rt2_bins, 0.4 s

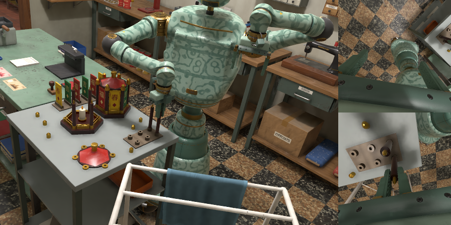R 402 -83 122, 0 0 -100, -87 50 0, 14. L 353 239 408, 0 0 -100, 0 -100 0, 110. Base. Camera 1612 238 852, -85 -20 -50, -30 95 13

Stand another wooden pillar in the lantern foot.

0 129 126 148 128 128 128 254 128 128 128 128 128 128 0 128 128 128
